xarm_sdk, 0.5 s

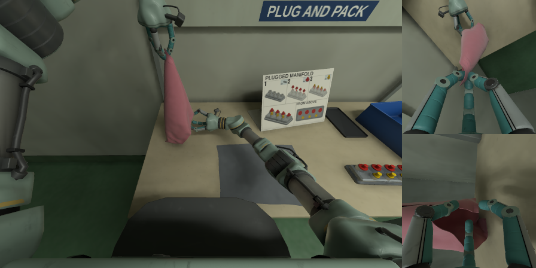R 665 48 81, 31 93 -19, -43 -4 -90, 44, tips 0 -30 146, 26 15 147, -26 15 146. L 628 128 424, 19 1 -98, -98 7 -19, 0, tips 0 3 148, 8 -7 148, -7 -4 148. Base. Head 0 48. Camera 106 0 602, 66 0 -75, 0 -100 0
right.set_servo_cartesian([665.1, 47.8, 80.5, -101.9, 23.1, -23.1])
right.set_gripper_position(265)
right.move_thumb(0.0, -30.1, 146.1)
right.move_index(26.0, 15.1, 146.5)
right.move_middle(-26.2, 15.3, 146.2)
left.set_servo_cartesian([628.3, 127.9, 424.2, -169.3, 1.0, -93.7])
left.set_gripper_position(0)
left.move_thumb(0.0, 3.3, 148.1)
left.move_index(7.9, -7.0, 148.5)
left.move_middle(-6.9, -4.2, 148.4)
base.move(0.0, 0.0, 0.0)
head.move(0.0, 48.0)

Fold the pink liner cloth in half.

right.set_servo_cartesian([677.7, 80.7, 73.8, -102.1, 23.4, -23.0])
right.set_gripper_position(266)
right.move_thumb(0.0, -29.4, 146.0)
right.move_index(26.2, 14.8, 146.7)
right.move_middle(-25.8, 15.0, 146.3)
left.set_servo_cartesian([628.2, 128.3, 424.3, -169.3, 1.0, -93.6])
left.set_gripper_position(76)
left.move_thumb(0.0, -13.6, 138.0)
left.move_index(-12.2, 7.4, 134.7)
left.move_middle(13.5, 7.7, 134.2)
